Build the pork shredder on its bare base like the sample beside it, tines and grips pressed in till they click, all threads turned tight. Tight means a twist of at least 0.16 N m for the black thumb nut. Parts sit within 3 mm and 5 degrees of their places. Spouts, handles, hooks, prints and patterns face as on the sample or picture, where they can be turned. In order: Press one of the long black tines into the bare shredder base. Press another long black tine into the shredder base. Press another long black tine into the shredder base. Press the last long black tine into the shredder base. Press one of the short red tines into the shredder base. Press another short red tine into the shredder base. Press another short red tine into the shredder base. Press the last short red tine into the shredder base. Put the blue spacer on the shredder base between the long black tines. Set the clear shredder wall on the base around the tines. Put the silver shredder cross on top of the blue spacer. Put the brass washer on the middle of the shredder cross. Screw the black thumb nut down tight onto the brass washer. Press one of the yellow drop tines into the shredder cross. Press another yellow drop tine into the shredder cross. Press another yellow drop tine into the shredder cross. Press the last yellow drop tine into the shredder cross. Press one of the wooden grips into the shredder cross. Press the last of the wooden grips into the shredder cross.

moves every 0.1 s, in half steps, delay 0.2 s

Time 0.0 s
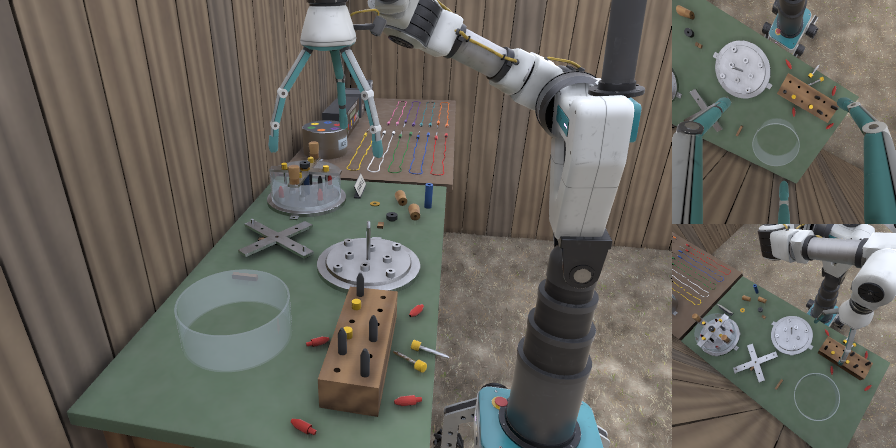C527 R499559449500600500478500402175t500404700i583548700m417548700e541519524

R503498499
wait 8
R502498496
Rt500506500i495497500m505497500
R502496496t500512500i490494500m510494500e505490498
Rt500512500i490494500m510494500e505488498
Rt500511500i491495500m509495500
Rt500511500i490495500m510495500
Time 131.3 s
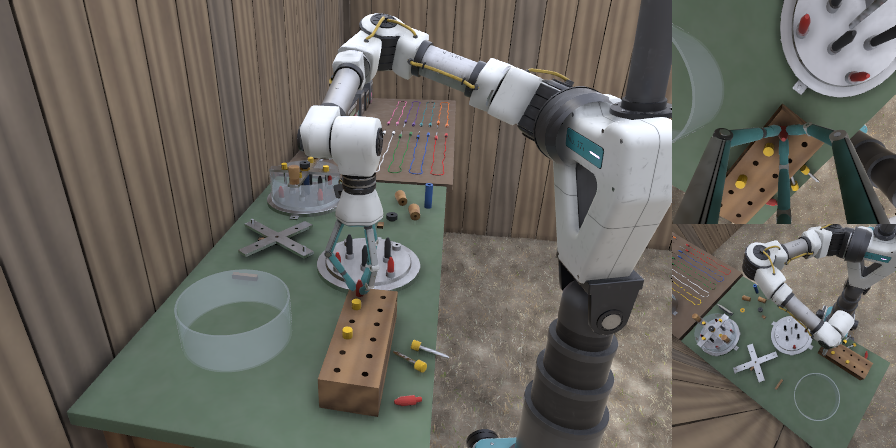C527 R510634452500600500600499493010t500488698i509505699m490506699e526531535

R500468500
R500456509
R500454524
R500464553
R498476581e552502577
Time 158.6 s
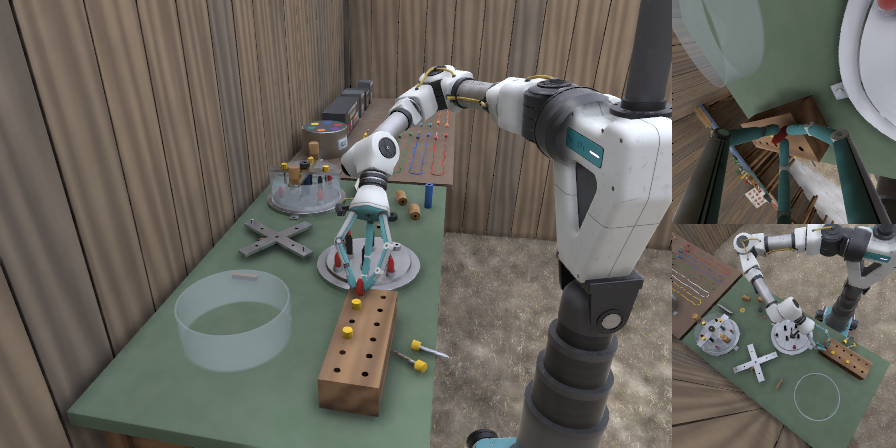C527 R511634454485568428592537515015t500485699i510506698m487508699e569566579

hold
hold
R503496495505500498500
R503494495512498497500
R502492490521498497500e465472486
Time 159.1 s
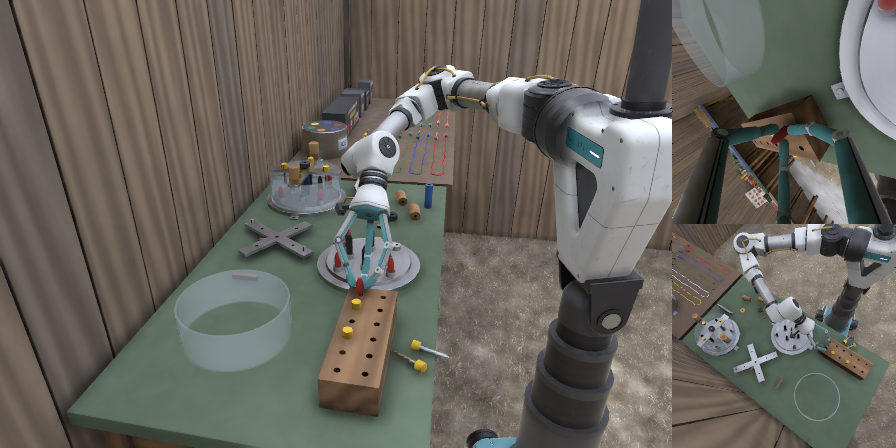C527 R511634454485568428592537515016t500484699i511506699m487508700e569566579

R501490489529500496500t500498500i502501500m498501500
R500490487536500493500t500497500i503502500m497502500
R498490486541500493500i504502500
R498490486544500492500t500498500i504502501m498501500
R498490486544500492500
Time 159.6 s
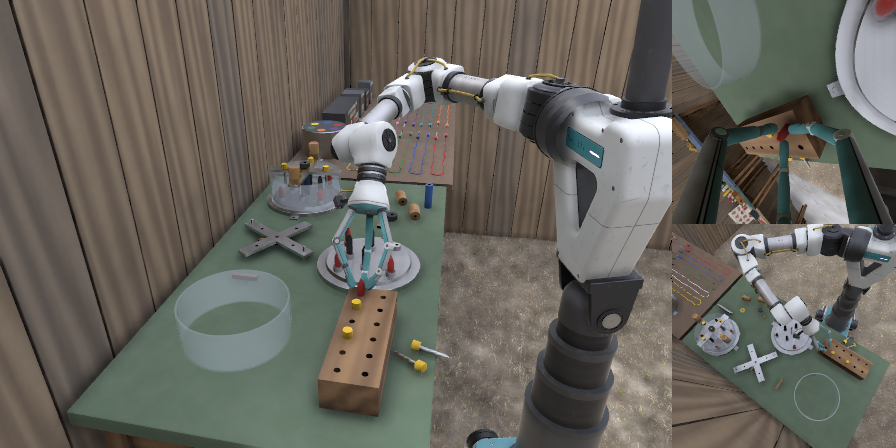C527 R511633454488580442593529522021t500482699i513508699m484509700e560560575

R500492487544500492500
R499494484544500492500i501501500
R499496484544500492500e423442414
R499496484543500493500
R500498487541500493500
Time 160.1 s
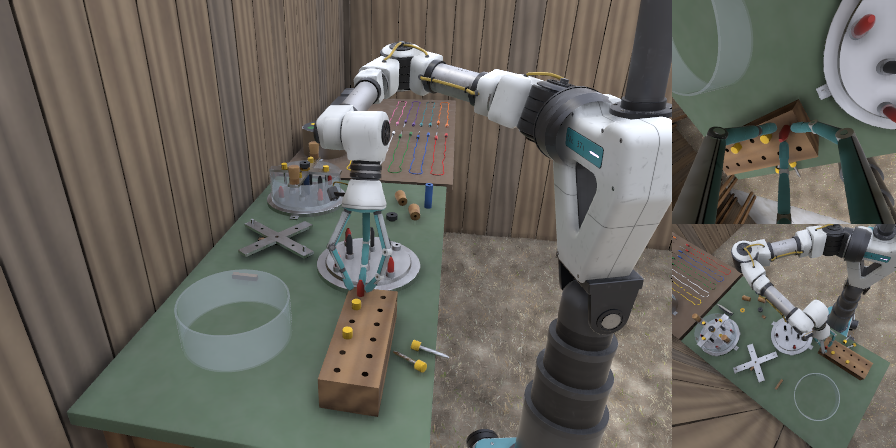C527 R510633453494595470595515529026t500481699i517510699m483510700e541549560

R500498487536500495500
R501500489529500496500
R502498492520500496500
hold
hold
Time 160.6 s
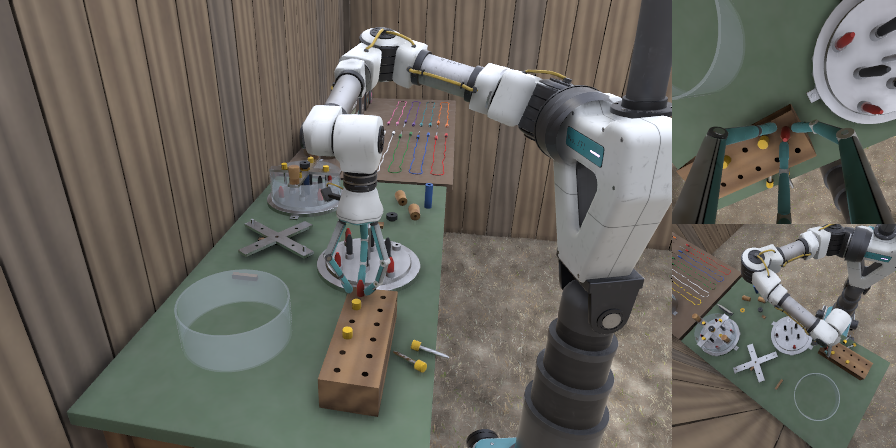C527 R510633452499600497595502531026t500481699i517510699m483510700e527539540

R502498501502500501500
R503498499t500502500i498499500m503498500
Rt500504500i496497500m504497500
Rt500504500m504497500
Rt500504500i496498500m505498500
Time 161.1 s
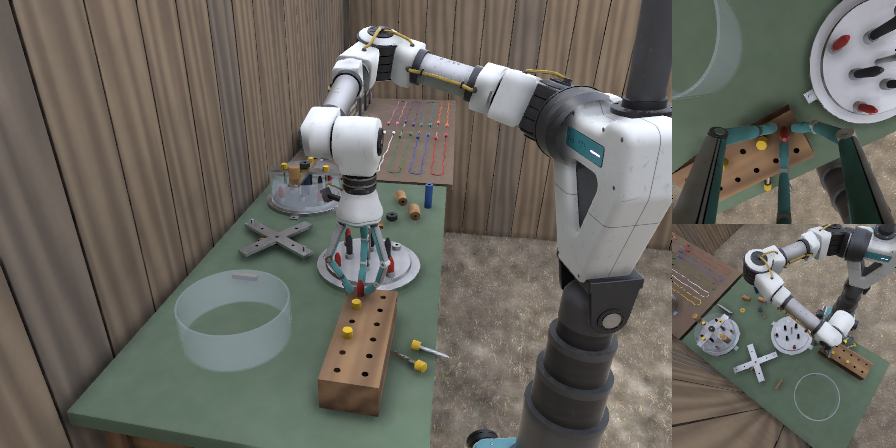C527 R510633452500600500595500531023t500482699i516509699m485509700e525538536

Rt500504500i496498500m505498500
Rt500504500i496498500m505498500
Rt500504500i499500500m501500500
Rt500502499i495497498m505497498
Rt500507497i488493495m512493495
Rt500512495i482489492m518489492
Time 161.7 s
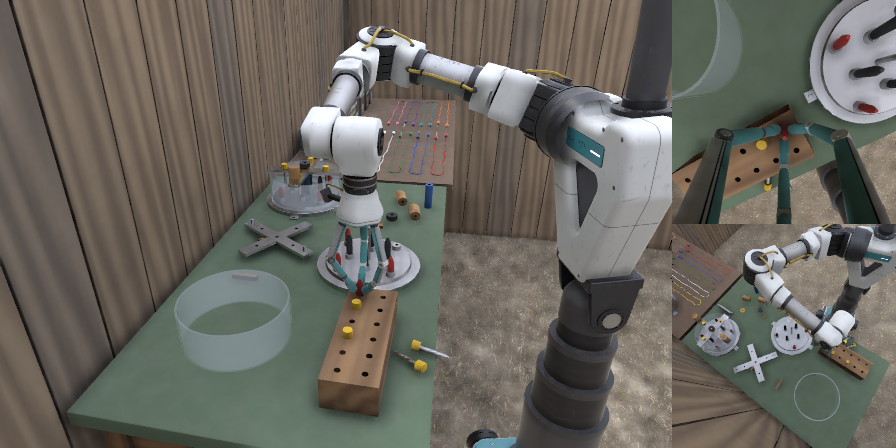C527 R510633452500600500595500531012t500488700i512507700m490506700e525538536

Rt500513495m518490492
hold
R501498498
Rt500511496
hold
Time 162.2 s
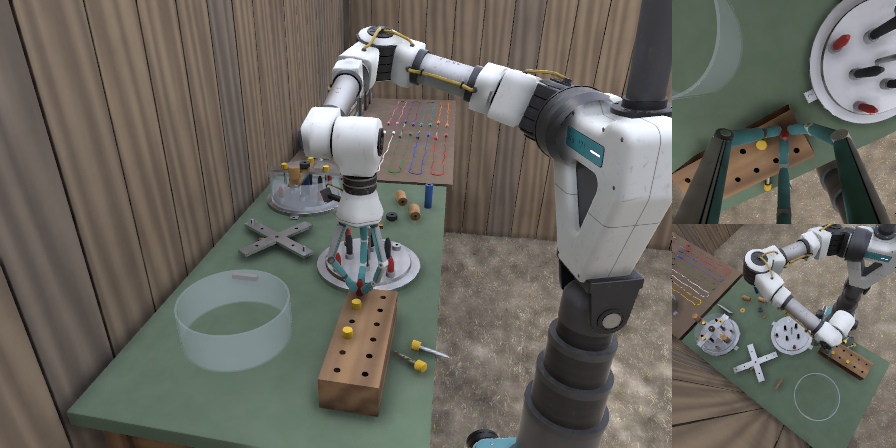C527 R510633452500600500595500531010t500489698i511506699m491505699e525538536

hold
R503482499
R504464502
R508454512
R516454532
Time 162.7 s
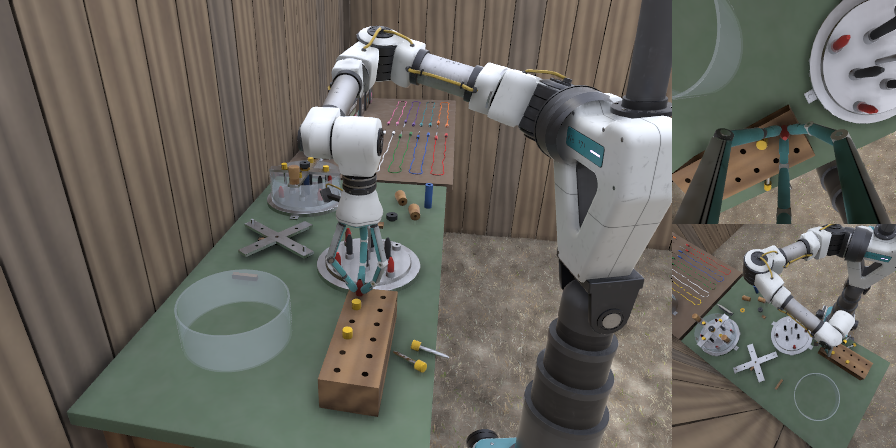C527 R510633452500600500595500531010t500489698i511506699m491505699e525537536

R528466564
R539478591e568502596
R545484611e587508611
R550488620i482491492m518493492e601520615
R552486621e612528614
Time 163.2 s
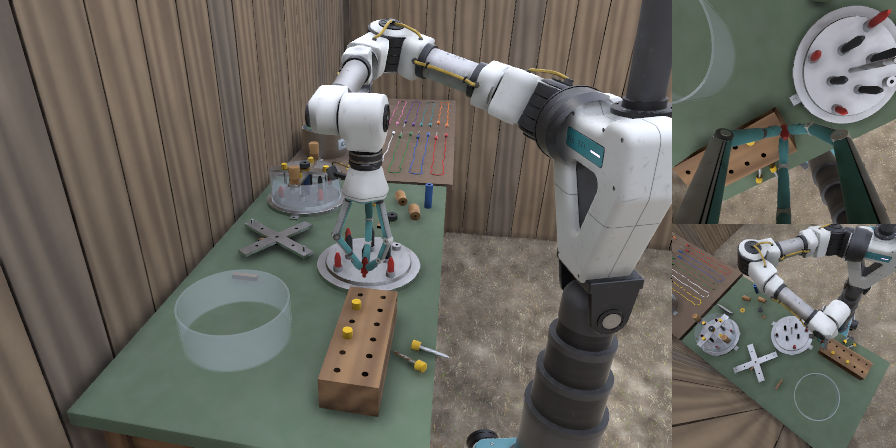C527 R514625462500600500595500531009t500489698i511506699m491504699e533535547

R551488623e622534608
R552486621
R552488621
R550492620
R546498614
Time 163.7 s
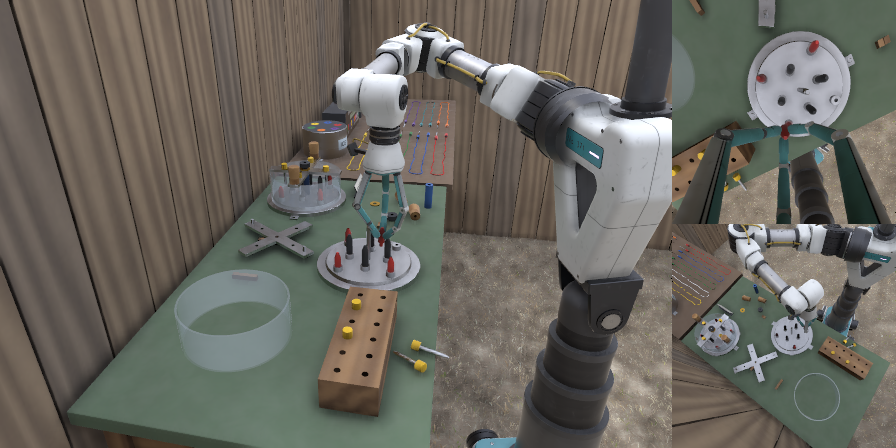C527 R525623489500600500595501531009t500490698i511506699m491505699e558540571

R539518591
R531540567
R518552537m518494493
R508546517
R503528504
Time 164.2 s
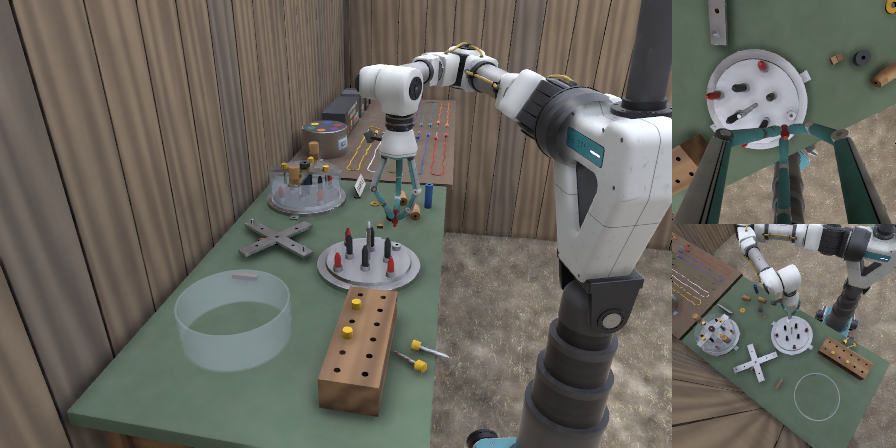C527 R535626513500600500595500531009t500490698i511506699m491505699e588556585

R501512498
hold
hold
hold
R504508495
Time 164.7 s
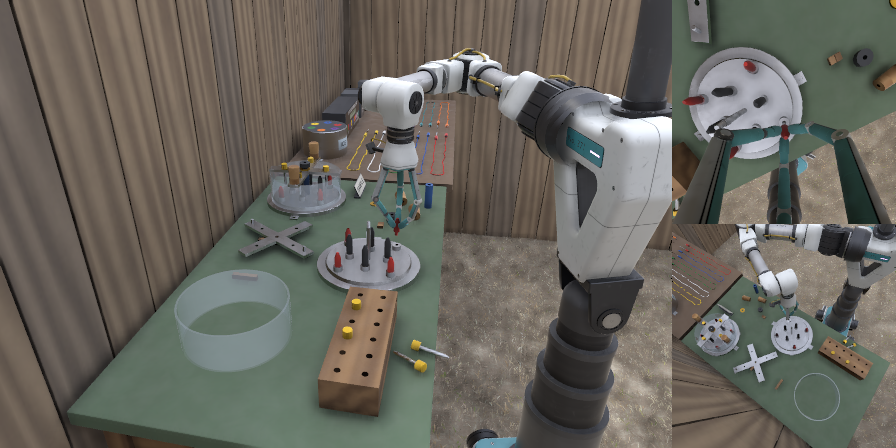C527 R535632515500600500595500531009t500490698i511506699m491505699e588557585

R504516495
R504524495
R503526495
R502522496
R502516496
R501510498
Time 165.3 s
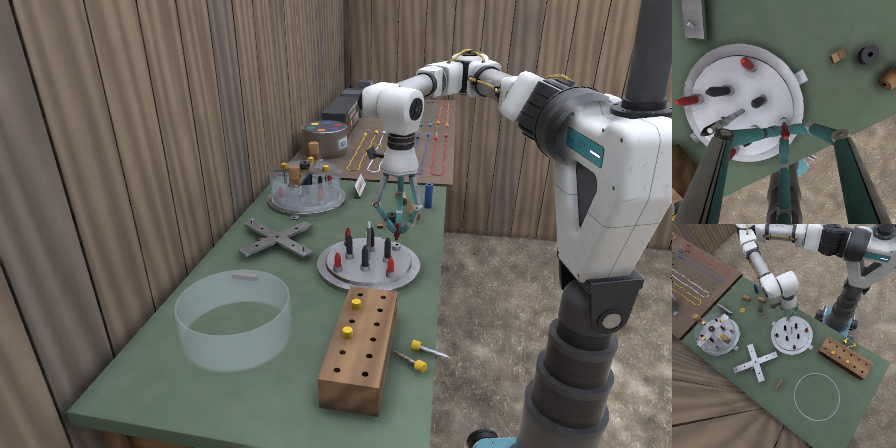C527 R536636514500600500595500531009t500490698i511506699m491505699e588558585

R504508497t500509497i480491492m519494493
R504508497
R504508497
hold
hold
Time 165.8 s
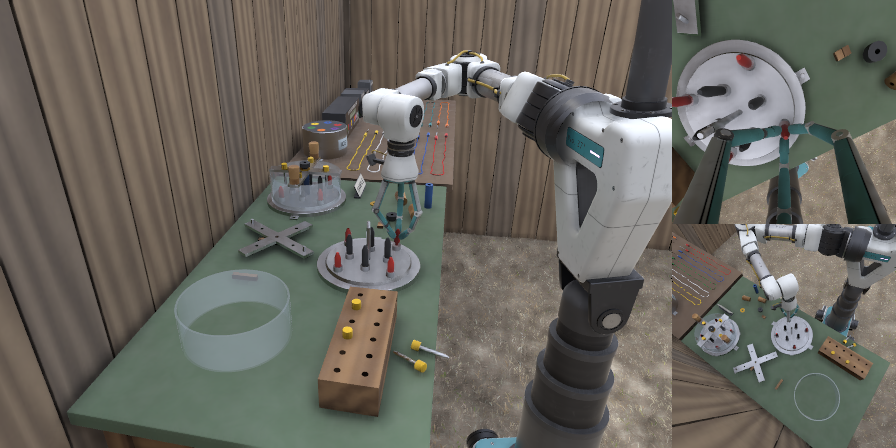C527 R536639514500600500595500531009t500490698i511507699m491505699e588558585

R501498498
hold
hold
R501502498t501515495i472486487m527490488
R501504498t500512496i478489490m521492491
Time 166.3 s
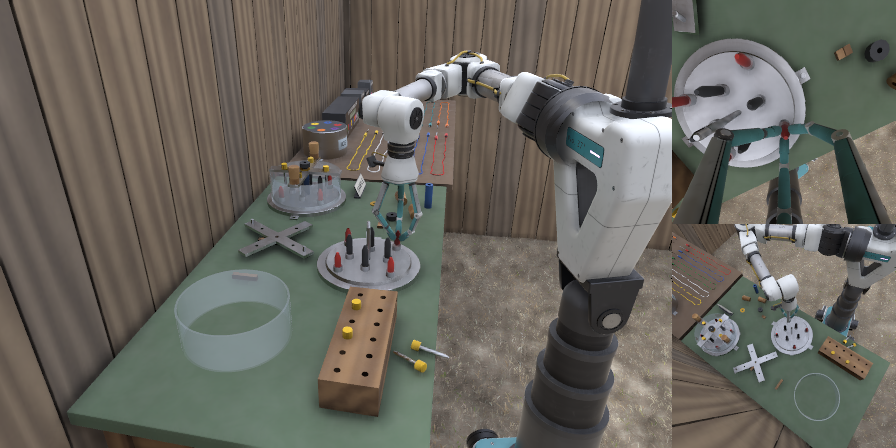C527 R536640514500600500595500531009t500490698i511507699m491505699e588558585

Rt500504499i492496498m507497498
Rt500499500i501500500m499500500
R504500497t500498500i501501500m499501500
Rt500498500i501501500m499501500
Rt500498500i502501500m498501500
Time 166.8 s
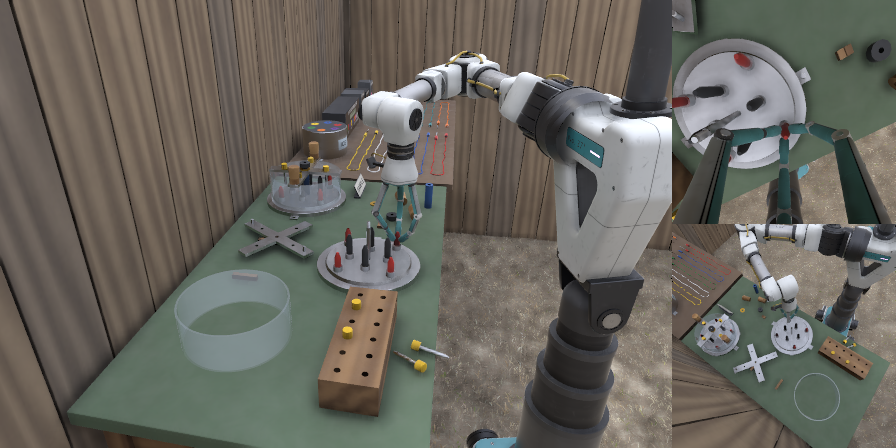C527 R535640514500600500595500531013t500488698i513507700m490506699e587558585

Rt500497500i503502500m497502500
Ri502501500
Rt500498500m496502500
Rt500498501
R501496498t500498501
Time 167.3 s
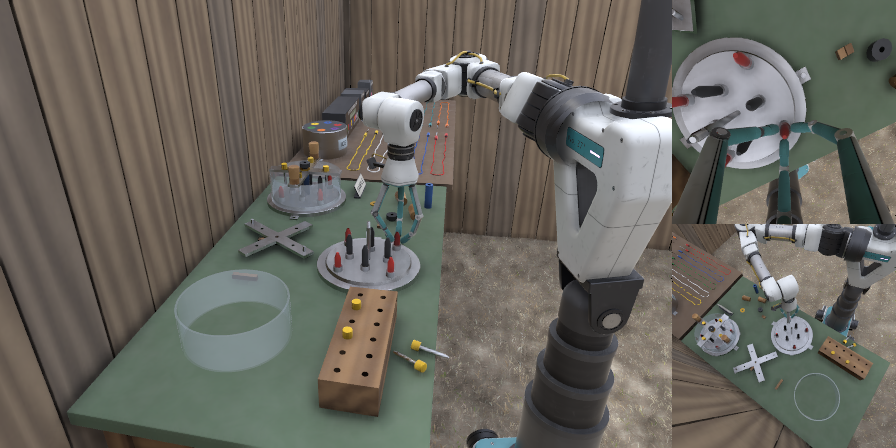C527 R536641514500600500595500531020t500485698i516509700m487508699e587559585

R501492498t500498501
R501486498
R501484498
R500486500
hold
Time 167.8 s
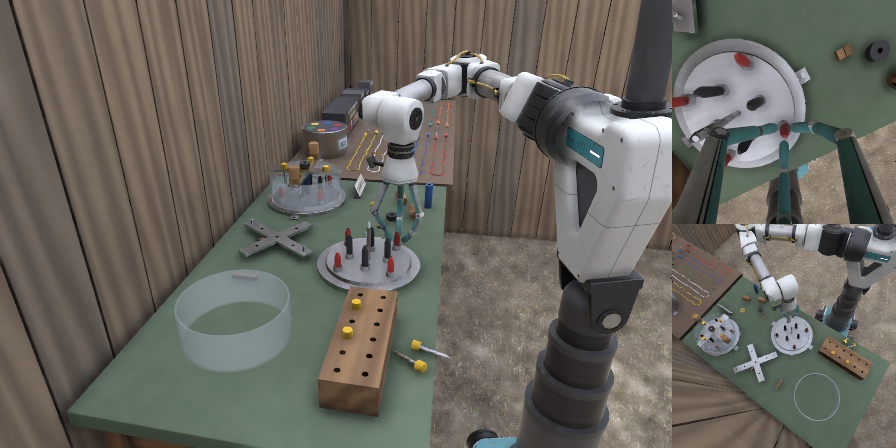C527 R536639514500600500595500531023t500482700i516509700m484509700e588558585

R500494500
hold
Rt500503500i497498500m502498500
Rt500505500i495497500m504497500
Rt500505500m504498500
Rt500505500i495497500m505498500
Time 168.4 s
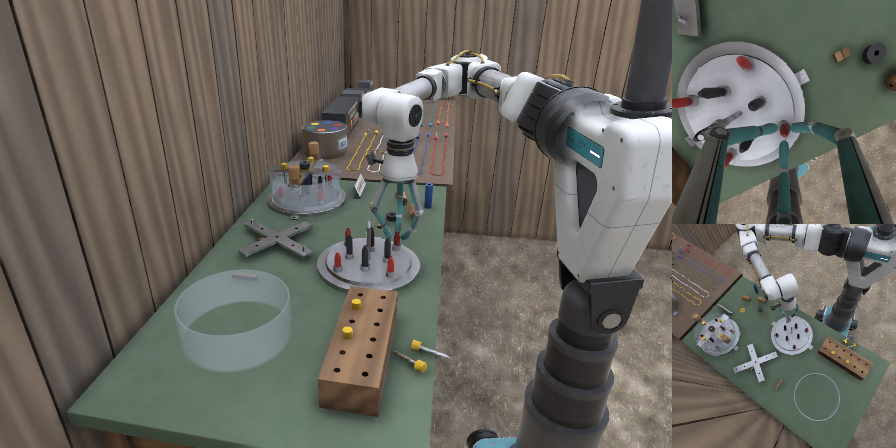C527 R535638514500600500595500531020t500484700i514508700m485508699e588558585

Rt500505500i495497500m504498500
Rt500505500i495497500m504497500
Rt500504498i494497497m506497497
Rt500512495i484491492m516491493
Rt500520491i475486486m525486487
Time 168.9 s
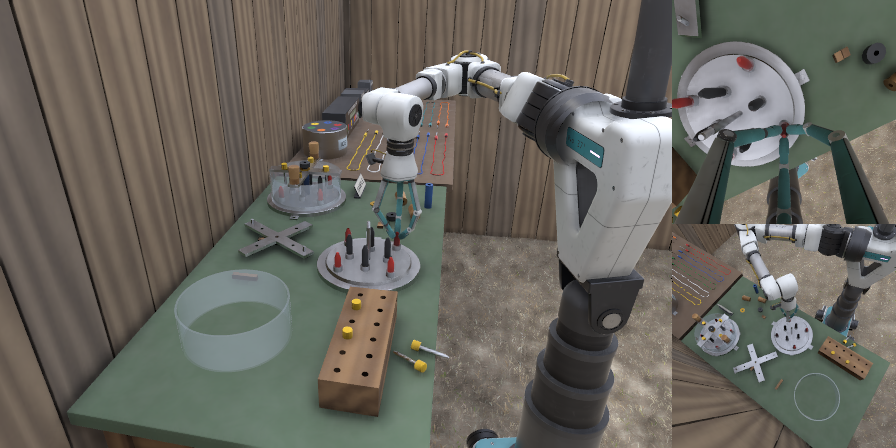C527 R535638515500600500595500531009t500490700i509505701m490506700e588558585

Rt500521491i473485486m527484486
hold
R502504496t500519492
R502508496
R502512496
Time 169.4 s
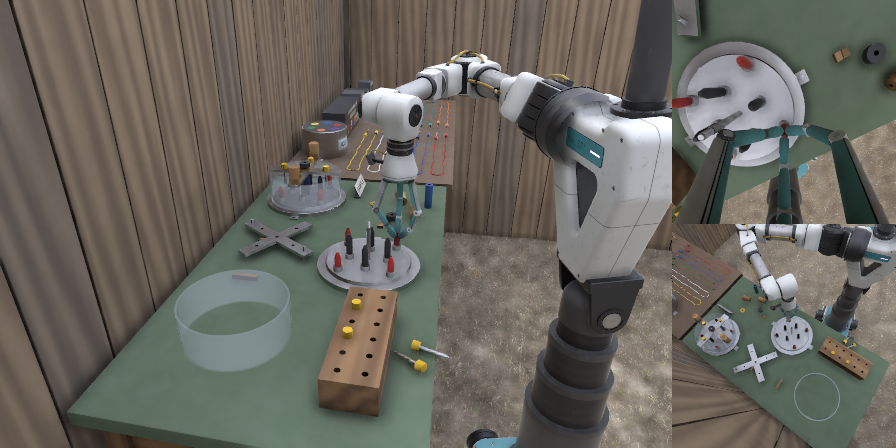C527 R535638515500600500595500531005t500492698i507504699m491505699e588558585

R501516498
R503520499
R503524499
R504528497
R504530497
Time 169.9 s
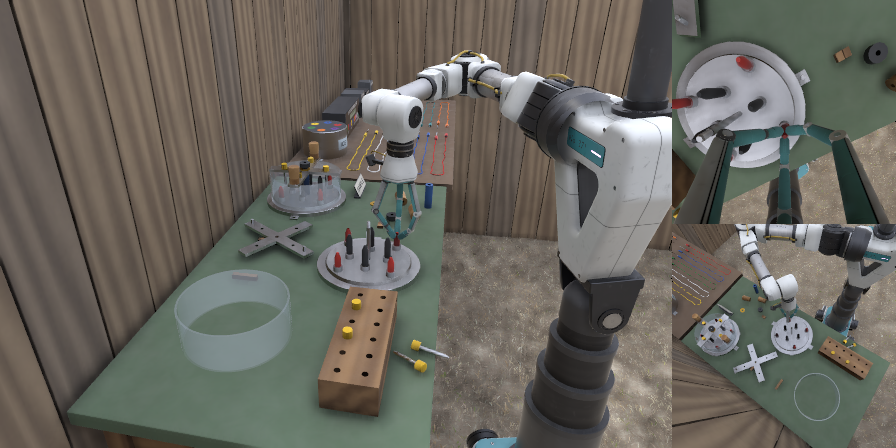C527 R535639515500600500595500531005t500492698i508505698m492506698e588558585

R503530499
hold
hold
R504514497
R504500497t500514495i480488492m519488492
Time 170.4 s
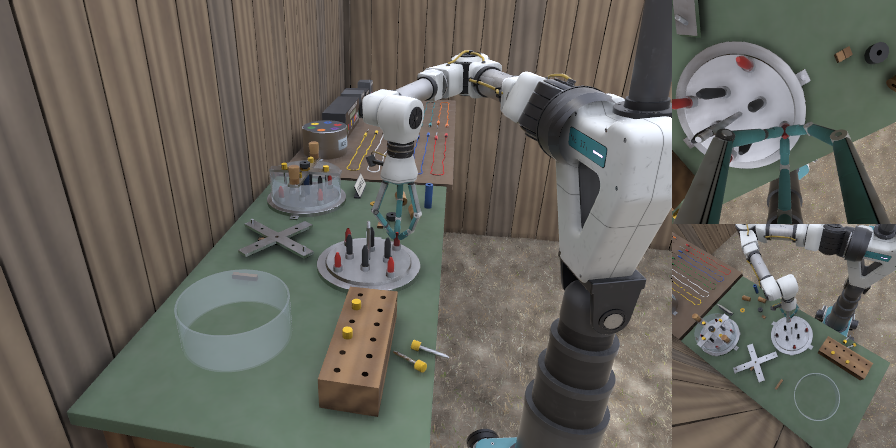C527 R535639514499600500595500531006t500492697i508505698m492506697e588558585

R504498497t500505498i493496498m507496498
Rt500499500i501500500m500501500
Rt500499500i501501500m499501500
Rt500499500i501501500m499501500
Rt500498500i501501500m499501500
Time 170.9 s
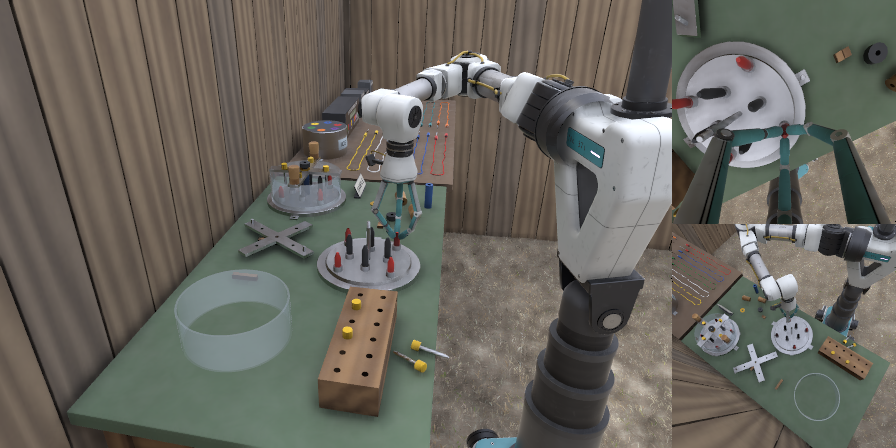C527 R535639514500600500595500531009t500491698i510505698m490507698e588559585

R504500497
Rm499500500
Rm500499500
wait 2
R501482498t500494500i505503500m495503500
R503466499t500492501i506504501m493503501
R507452508t500492501i506503501m494503501
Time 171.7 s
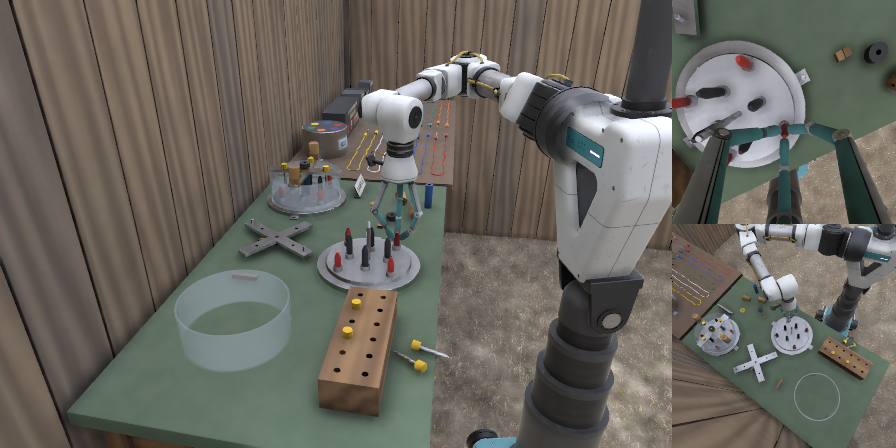C527 R535639514500600500595500531013t500488698i512506698m489507698e588559585

R512452521t500496501i503502501m496502501
R524464549t500498501
R533478575i501501500e613556508
R545488598
R551490608
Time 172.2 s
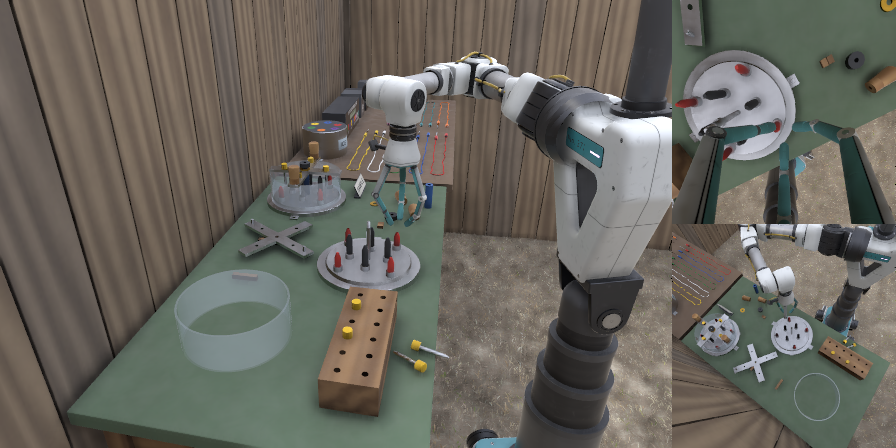C527 R538631520500600500595500531030t500479699i518510699m482511699e594560586

R553492613
R555492614e633554476
R554492616e627522473
R554492616e619490472
R552492615e612462473
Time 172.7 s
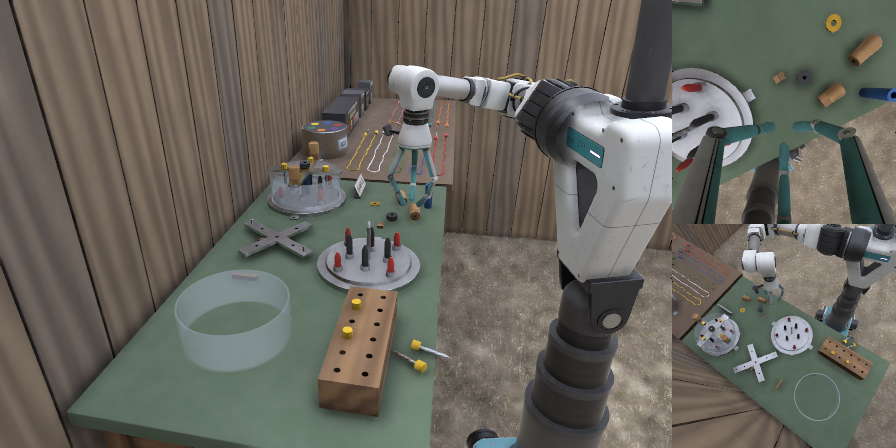C527 R550629547500600499595500531030t500479699i519511699m482511699e629576583

R552490615
R552490617e585458469
R551490614
R546494601e553460476
R537498581e537468482
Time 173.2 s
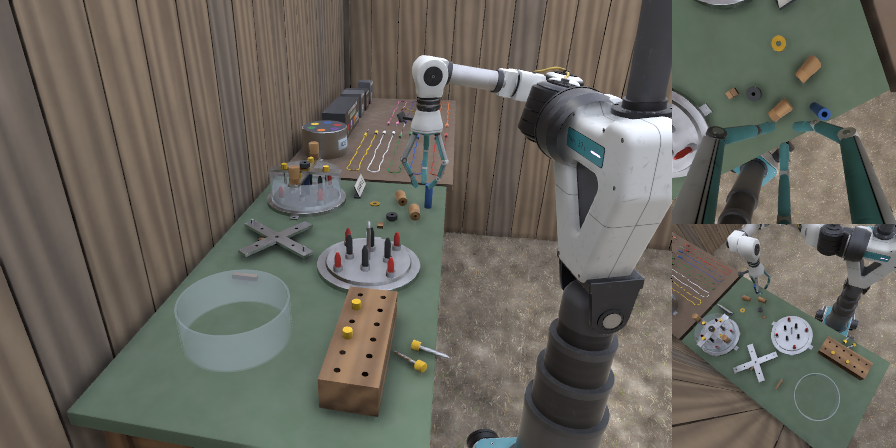C527 R561628573500600500595500531030t500479699i519511699m481511699e649569576

R525510551
R514520526
R505518509
hold
hold
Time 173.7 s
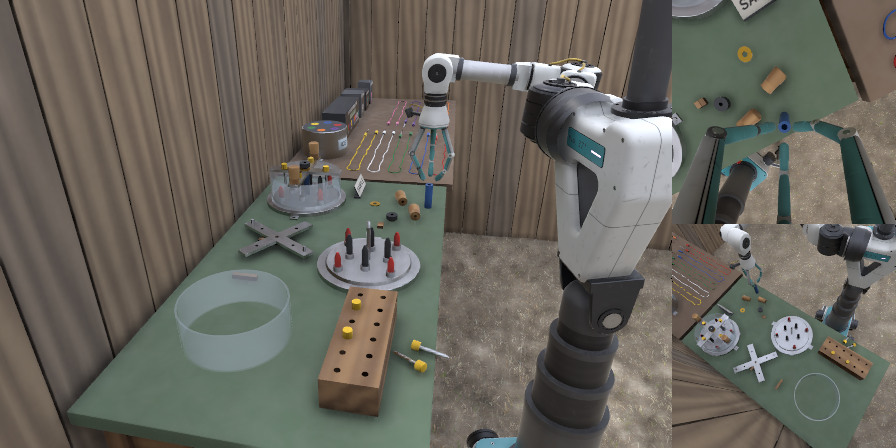C527 R567630584500600500595500531030t500479699i519511699m481511699e655565573

hold
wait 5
R497510496
R498524495
R497532496
R499532497
